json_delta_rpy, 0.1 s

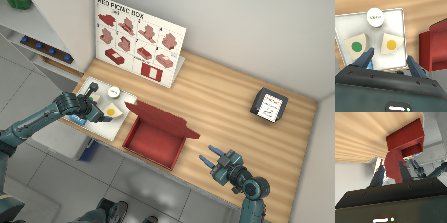R 493 -222 160, 29 76 -58, -93 37 1, 40. L 486 236 112, 29 -11 -95, -35 -94 0, 91. Base. Camera 317 -143 967, 31 14 -94, 41 -91 0

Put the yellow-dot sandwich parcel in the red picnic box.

{"left": {"position": {"x": 6.4, "y": -2.6, "z": -15.1}, "rotation": {"roll": 0.0, "pitch": 0.0, "yaw": -0.3}}}
